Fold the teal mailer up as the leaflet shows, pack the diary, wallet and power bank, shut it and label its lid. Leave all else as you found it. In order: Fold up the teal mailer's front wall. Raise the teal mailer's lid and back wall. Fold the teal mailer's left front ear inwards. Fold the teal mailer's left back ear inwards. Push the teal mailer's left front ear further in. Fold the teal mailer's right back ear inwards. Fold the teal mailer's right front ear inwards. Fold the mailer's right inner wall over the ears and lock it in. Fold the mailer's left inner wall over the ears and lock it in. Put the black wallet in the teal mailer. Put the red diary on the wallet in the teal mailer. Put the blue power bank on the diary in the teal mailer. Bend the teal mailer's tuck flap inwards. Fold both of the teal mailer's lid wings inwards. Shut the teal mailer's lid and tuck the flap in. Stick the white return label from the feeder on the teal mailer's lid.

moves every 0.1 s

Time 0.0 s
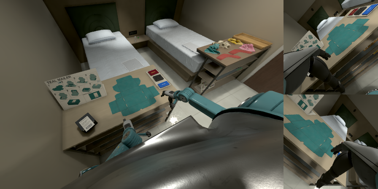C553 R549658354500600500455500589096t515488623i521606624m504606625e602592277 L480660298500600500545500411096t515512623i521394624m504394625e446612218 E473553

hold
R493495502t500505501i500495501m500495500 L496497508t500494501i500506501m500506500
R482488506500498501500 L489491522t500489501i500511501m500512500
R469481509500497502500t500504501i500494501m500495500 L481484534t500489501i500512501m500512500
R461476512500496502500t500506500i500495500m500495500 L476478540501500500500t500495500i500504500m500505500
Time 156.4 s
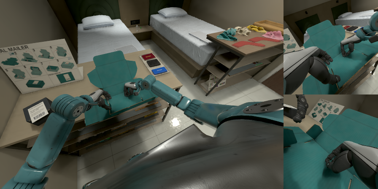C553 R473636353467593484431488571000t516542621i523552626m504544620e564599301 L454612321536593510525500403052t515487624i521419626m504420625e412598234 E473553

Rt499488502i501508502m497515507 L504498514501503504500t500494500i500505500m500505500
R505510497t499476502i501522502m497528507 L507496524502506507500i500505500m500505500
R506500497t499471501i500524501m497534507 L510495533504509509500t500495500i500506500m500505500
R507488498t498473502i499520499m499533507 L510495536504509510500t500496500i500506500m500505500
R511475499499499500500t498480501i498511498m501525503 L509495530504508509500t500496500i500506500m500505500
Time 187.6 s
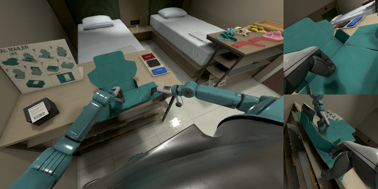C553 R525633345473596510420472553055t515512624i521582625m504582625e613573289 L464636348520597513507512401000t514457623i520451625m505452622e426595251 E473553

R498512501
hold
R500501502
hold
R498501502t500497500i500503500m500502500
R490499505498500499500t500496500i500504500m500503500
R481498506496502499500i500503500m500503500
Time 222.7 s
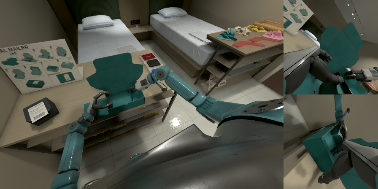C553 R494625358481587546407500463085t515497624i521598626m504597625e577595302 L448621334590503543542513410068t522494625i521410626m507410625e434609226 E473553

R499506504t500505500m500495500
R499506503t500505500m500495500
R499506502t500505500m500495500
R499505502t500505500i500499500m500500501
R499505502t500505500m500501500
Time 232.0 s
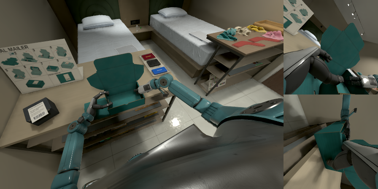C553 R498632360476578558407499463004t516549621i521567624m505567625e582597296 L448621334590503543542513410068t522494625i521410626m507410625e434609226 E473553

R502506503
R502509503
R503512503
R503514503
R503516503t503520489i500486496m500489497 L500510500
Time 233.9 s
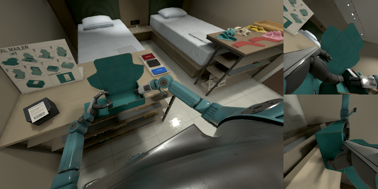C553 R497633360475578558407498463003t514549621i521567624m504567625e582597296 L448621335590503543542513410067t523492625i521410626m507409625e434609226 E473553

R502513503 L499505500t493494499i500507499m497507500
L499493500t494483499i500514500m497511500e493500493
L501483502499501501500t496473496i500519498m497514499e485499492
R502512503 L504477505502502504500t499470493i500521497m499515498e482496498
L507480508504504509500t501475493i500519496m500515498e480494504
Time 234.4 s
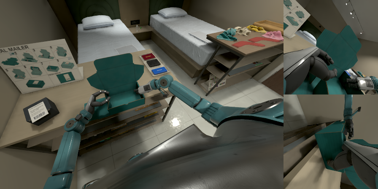C553 R497633360475578558407498463003t515549621i521567624m504567625e582597295 L449614335591507541540516410016t517462620i521435623m504427624e429609224 E473553

L510488510505506513500t498511503i500496501m500499501e481492511
L508496508503505510500t498514506i500495503m500499502e489494510
Lt498510505i500497503m500502502
L501502502500501501500t499499501m500504500
L500502501t500495500i500506500m500505500
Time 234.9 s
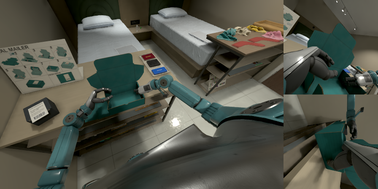C553 R497633360475578558407498463003t515549621i521567624m504567625e582597295 L452612337592516537532524408023t515470625i521434626m504431625e424606227 E473553

Lt500494500i500507500m500505500
L500501502i500507500
Lt500496500i500507500m500505500
L502498503501501502500t500496500i500507500m500505500
L503494505502502505500t500496500i500507500m500505500
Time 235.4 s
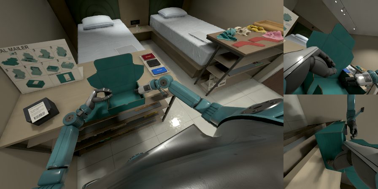C553 R497633360475578558407498463003t515549621i521567624m504567625e582597295 L452611337592518536531526408006t516463625i521445626m504439625e424606228 E473553

L507494508504504510500t500496500i500506499m500505500
L510496510505506514500t499495500m500505500
L512498510505507516500m500505500
L511497510505507517500m500505500
L512497510505508517500m500505500
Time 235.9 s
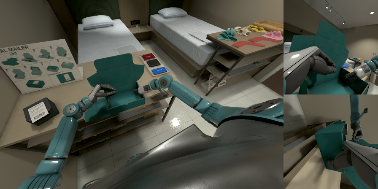C553 R497633360475578558407498463003t515549621i521567624m504567625e582597295 L458609341588539528512540409000t515459625i521448626m504446626e421602234 E473553

L512497510506508517500t501495498i500504499m500501499
L512498510506507516500t501494498m500500499
L512498509505507516500
L511497509505508517500
L511497509506508517500
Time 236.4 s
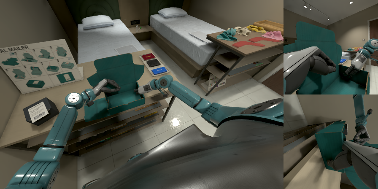C553 R497633360475578558407498463003t515549621i521567624m504567625e582597295 L463608345576561522485549414000t515457624i522448626m504447625e418597243 E473553

L512498509506507516500
L513499509505507517500
L512498509505507517500
L512498509505507517500
L513498509505508516500
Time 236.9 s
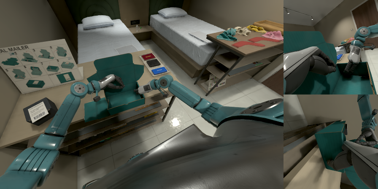C553 R497633360475578558407498463003t515549621i521567624m504567625e582597295 L469608348559578520462549422000t515457624i522448626m504447625e418590252 E473553

L513498509506508516500
L513498509506507517500
L513499509505507517500
L513499509505507516500
L513499509506508516500
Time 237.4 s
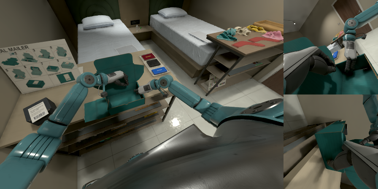C553 R497633360475578558407498463003t515549621i521567624m504567625e582597295 L475607352536590523438542433000t515457624i522448626m504447625e420583260 E473553

L514498509506508517500
L515499510505507517500
L515499510505507516500t500496499e507480516
L516501510505506514500e506478516
L518505511503504510500t500496498e510480515
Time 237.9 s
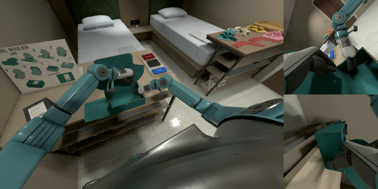C553 R497633360475578558407498463003t515549621i521567624m504567625e582597295 L483606357511595530419526447000t515457625i522448626m504447625e424573269 E473553

L520510513501503505500e517484513
L520513514501501502500e520488512
L518512513e520490509
L511508508
hold
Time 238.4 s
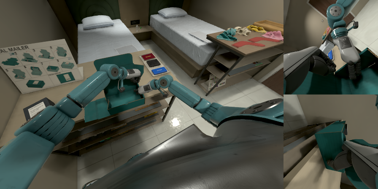C553 R497633360475578558407498463003t515549621i521567624m504567625e582597295 L491611362508595531417524449000t514458624i522448626m504447625e433567274 E473553

Li500503499
hold
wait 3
L499503503
L499503504
hold
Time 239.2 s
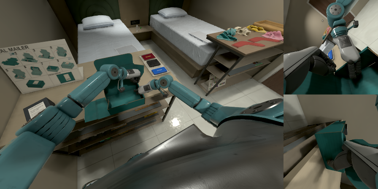C553 R497633360475578558407498463003t515549621i521567624m504567625e582597295 L490612363508595531418524449000t514457624i522448626m504447625e434567274 E473553

hold
hold
L501506500499500500500
L501511499e499501500
L500511500e499500500
L498509502e499499500
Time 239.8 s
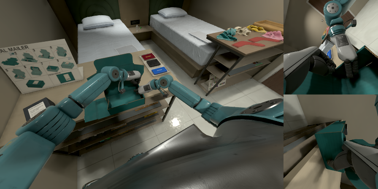C553 R497633360475578558407498463003t515549621i521567624m504567625e582597295 L491614362508595530418523448000t514457624i522448626m504447625e434567274 E473553

L499508502e500499500
L500507501e501499501
L500505501e501499500
L500503501
hold
hold
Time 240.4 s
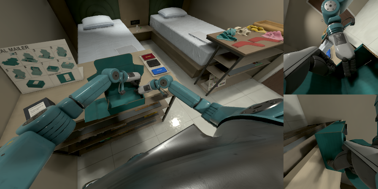C553 R497633360475578558407498463003t515549621i521567624m504567625e582597295 L491617362508595530418523448000t514457624i522448626m504447625e434567274 E473553

L500503502
L500505502
L500507502
L500509501i499504499
L499511501
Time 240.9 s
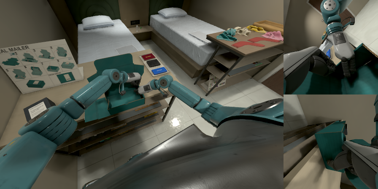C553 R497633361475578558407498463003t515549621i521567624m504567625e582597296 L491618363509595531418524449000t514458624i521449626m504447625e435568274 E473553

L499514501t501496499
L499516501t501496499
L498517501
L497518501
Lt501495498i501501499
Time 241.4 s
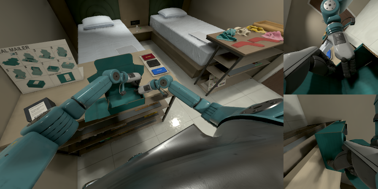C553 R497633361475578558407498463003t515549621i521567624m504567625e582597296 L491618363510594531418526449000t514459624i521451625m504447625e436568275 E473553

L497519500i501500500
hold
Lt501496499
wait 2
L497520500
L497521500
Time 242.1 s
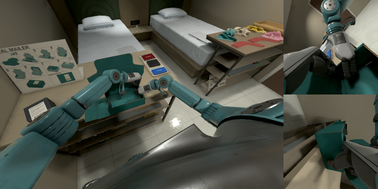C553 R497633361475578558407498463003t515549621i521567624m504567625e582597296 L491618363510594532418526449000t514459624i522451625m504447625e436568275 E473553

L497522499t501496498
L497523499i500499500
hold
hold
Lt501496499i501499500
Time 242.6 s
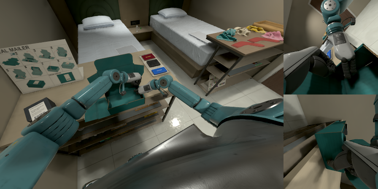C553 R497633361475578558407498463003t515549621i521567624m504567625e582597296 L492618363511594532418526449000t514459624i521451625m504447625e436569275 E473553

L496524500
Lt500497499
hold
R502513503
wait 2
R502515503
R502517503
R502519503
hold
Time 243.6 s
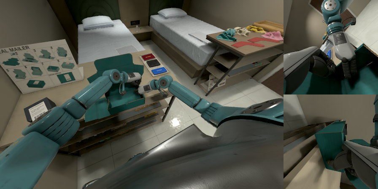C553 R497634361475577558407497463003t514549621i521567624m504567625e582597296 L492618364511594532418527449000t513459623i522451625m504447625e437569275 E473553

R502520503
hold
R502521503
hold
hold
L496524499
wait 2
L496520498t501497499
L495517498
L496515497e494500500
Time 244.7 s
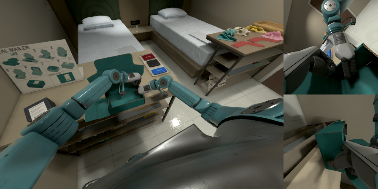C553 R497634361475578558407497464003t514549621i521567624m504567625e582597296 L491618363510594532418526449000t513458623i522449625m504447625e435569275 E473553

L496513497e492498500
L496512497t501495499i500504499m500501500e494499500
L496512497t501495499i499506498e495500499
L496514497e497500499
L496516498i499508497m500501499e499501499
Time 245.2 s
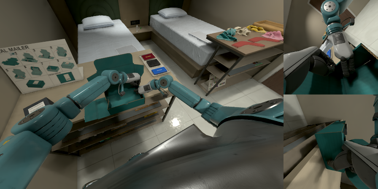C553 R497633361475578558407497463003t514549621i521567624m504567625e582597296 L490618362510594532418526449000t514455623i522445627m504447625e432566275 E473553

Lt500499500i499507498m500500499
hold
Lm500501500
Lt500496499i499510497m500502500
hold
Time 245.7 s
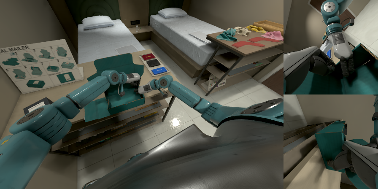C553 R497633361475578558407497464003t514549621i521567624m504567625e582597296 L490618362510594532418526449000t514455623i522445627m504446625e431566275 E473553

L497517499t500499500i499508497m500501499
L497519499t500499500
L496522499
L496523500m500501500
L495524500
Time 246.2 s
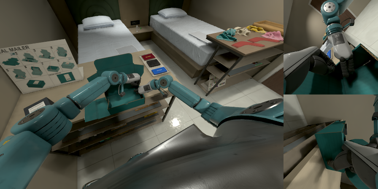C553 R497633361475578558407497464003t514549621i521567624m504567625e582597297 L491618362511594532418527449000t513455623i521446626m504446625e432567275 E473553

L495525499
hold
Lt501498500
hold
L495526500
hold
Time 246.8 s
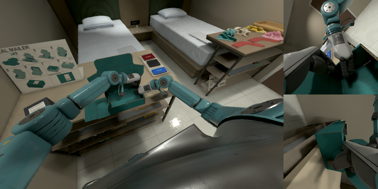C553 R497633361475578558407497464003t514549621i521567624m504567625e582597297 L491618362511594533418527449000t514455624i521446626m504446625e432567275 E473553

L495525499i500507498
hold
hold
Lt501497499
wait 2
L495521499
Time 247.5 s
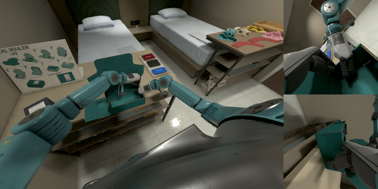C553 R497633361475578558407497464003t514549621i521567624m504567625e582597297 L491618362511594533418527449000t514455624i521446627m504446625e432567275 E473553

L495516499
L496512499
L497508499
L497507499
hold
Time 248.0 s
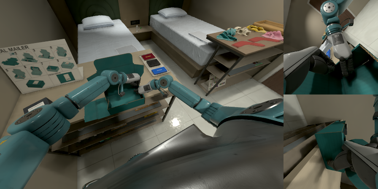C553 R497633361475578558407497463003t514549621i521567624m504567625e582597296 L490617361509595531418525449000t514455624i521444627m504446625e430566275 E473553

hold
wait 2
L496508501
L495508502
hold
L495509502
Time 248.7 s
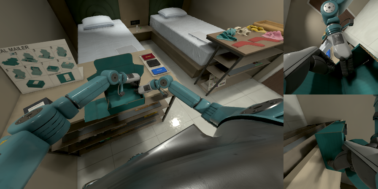C553 R497633361475578558407497463003t514549621i521567624m504567625e582597296 L490618361509595531418525449000t514454624i522444627m504446625e431566275 E473553

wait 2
L495510502
L494512501
L494515501
L494518502
L494521502
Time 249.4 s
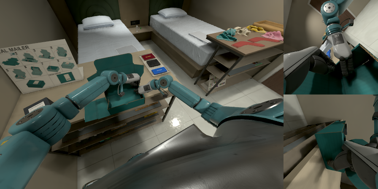C553 R497633361475578558407497464003t514549621i521567624m504567625e582597296 L490618361510594531418526449000t514454624i522444627m504446625e431567275 E473553

L494523501
L494524501t500498500
L493525501
hold
L493525501
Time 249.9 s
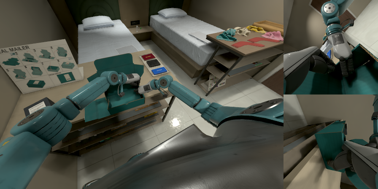C553 R497633361475578558407497464003t514549621i521567624m504567625e582597297 L490618362512594532418527449000t514455624i521445627m504446625e431567275 E473553

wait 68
Rt504516493i500490498m500491497
R502522503t503512494i500492498m500492497
Rt503510496i500494499m500493498
R502523503t503508497i500495499
Rt503507497i500496499m501494498
Rt503506498
Ri500497500m500495499
R503522503t503505498i500498500m500495499
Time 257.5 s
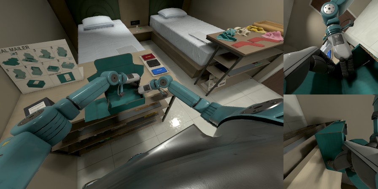C553 R497634361475579557407497464005t514547622i521567625m504567625e581597297 L490618362512594532418528449000t514455624i521445627m504446625e431567275 E473553

hold
hold
R503522504
hold
R503523503
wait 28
R504520503 L494521501
R504517502t502504499i500499499m500496499 L494517500
R504515501t502503500 L494512500
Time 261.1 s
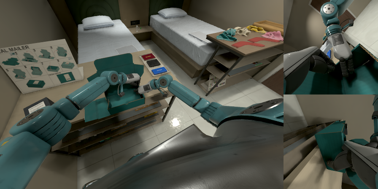C553 R497634361476579556407497464006t514547622i521567625m504567625e581597297 L490618361511594532418527449000t514455624i521445627m504446625e431567275 E473553

R504512500t502502500i500500499 L494508500
Ri500500501 L495504500
Rt501501499m501496499 L496500500
Ri500499500 L496500500
Rm500495499 Lt500498499i500506498
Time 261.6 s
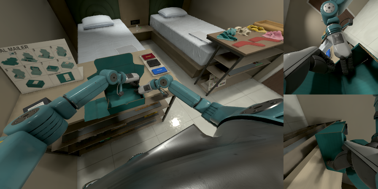C553 R498633360476579557407498464007t515546622i521569625m504567625e582597296 L489617360509595530418524448000t513455624i521447626m504446625e429566274 E473553

Rt501502500 Lt501498499i500504498
Rm500496499
Lt501497499i499504498
hold
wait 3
L501502500i500504499
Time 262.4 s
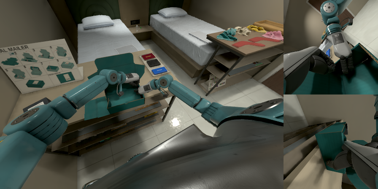C553 R498633360477579557407498464007t515546623i521568625m504566625e582597296 L489617360508595530418523448000t513456624i521448626m504446625e429565274 E473553

hold
Lt500497499
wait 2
R502510500
R502507500
R502505500
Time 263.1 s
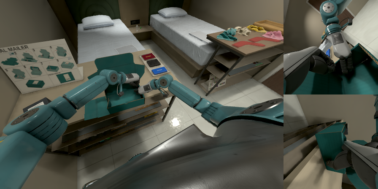C553 R498633360477579557407499464007t515546623i521568625m504566625e582597295 L489617360508595530418523448000t513455624i522448626m504446625e429565274 E473553

R502504500
R502503500
hold
R501503500
R501502500
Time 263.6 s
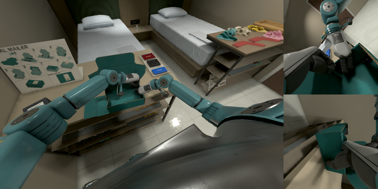C553 R498633360477579557407499464007t515545623i521568625m504566625e583597295 L489617360508595530418523448000t513455624i522448626m504446625e429565273 E473553

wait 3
Rt500503499
Lt500498499
hold
hold
Rt500510496i500495499m500494498 L497500497498501495500e495500498
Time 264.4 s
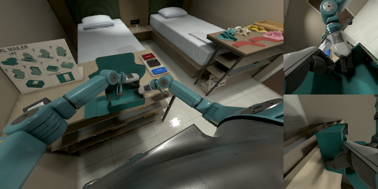C553 R498633360477578558407499464007t515545623i521568625m504566625e583597295 L489617359509595530418524449000t513456624i522448626m504446625e429565273 E473553

Rt502519491i500488497m501491497 L494500494496502490500
Rt503525487i499484496m501489496 L490500491494502486500e488505494
L489500489492503484500e488506494
Rt503525487m500488496 L488499489492503483500e491508494
Ri500486495 L489500489492503482500e496513493
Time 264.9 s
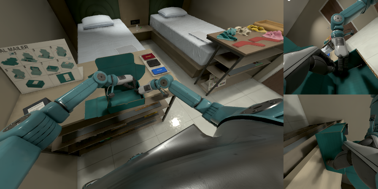C553 R498633360477578558407499464003t515547623i521566625m504565626e583597295 L484617354535592517424539448000t513456624i522448626m504446625e424568270 E473553

L489500489492503482500
R500502500 L489501488492503483500
L491502488492503483500
L493504487493503485500
L500509484495502489500
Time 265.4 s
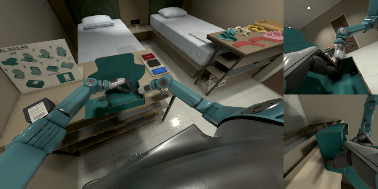C553 R498633360477578558407499464003t515547623i521565624m504565626e583597295 L481617347561579503435553446000t513456624i522448626m504446625e425575267 E473553

L506514481497501494500e493514488
L509517480
L509516482t501497499
L506510489
L503504496
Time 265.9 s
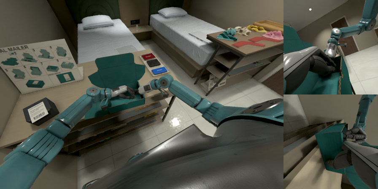C553 R498633360477578558407499464003t515547623i521565624m504565626e583597295 L485624339564577502436554445000t513456624i522448626m504446625e421582261 E473553

hold
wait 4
L499499500
hold
hold
hold
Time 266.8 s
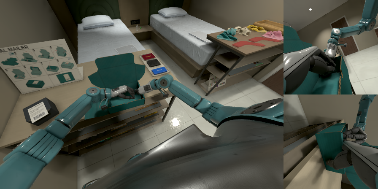C553 R498633360477578558407499464003t515547623i521565624m504565626e583597295 L484624338564577502436554445000t513456624i522448626m504446625e421582261 E473553

L502501497
L505501494
L506502493499499500500
L506502493t500498499
L504502494500499500500
